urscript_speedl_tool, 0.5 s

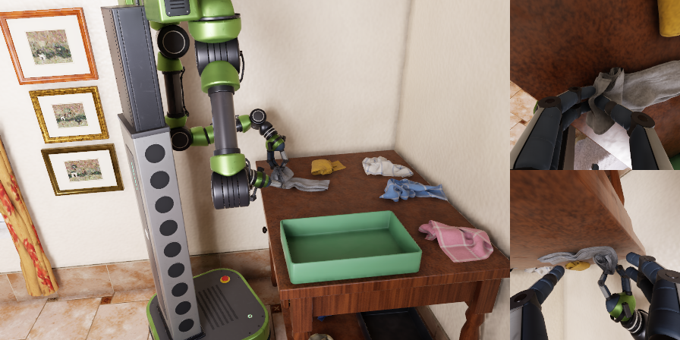R 24 718 1352, 40 56 72, -87 0 49, 89, tips 0 -54 146, 12 52 147, -12 53 147. L 67 732 1519, 13 99 -10, 78 -17 -61, 0, tips 0 7 142, 12 -8 145, -12 -8 145. Base. Camera 1542, -2 43 90, 100 5 0

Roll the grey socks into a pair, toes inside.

speedl(in_tool([0.000, 0.000, 0.000, 0.00, 0.00, 0.00]), a=5) # right
rq_move(73) # right
set_thumb([0.000, 0.000, 0.000]) # right
set_index([0.000, 0.000, 0.000]) # right
set_middle([0.000, 0.000, 0.000]) # right
speedl(in_tool([0.002, 0.020, -0.017, 0.37, -0.01, 0.00]), a=5) # left
rq_move(255) # left
set_thumb([0.000, 0.000, 0.000]) # left
set_index([0.000, 0.000, 0.000]) # left
set_middle([0.000, 0.000, 0.000]) # left
set_base([0.000, 0.000, 0.000])
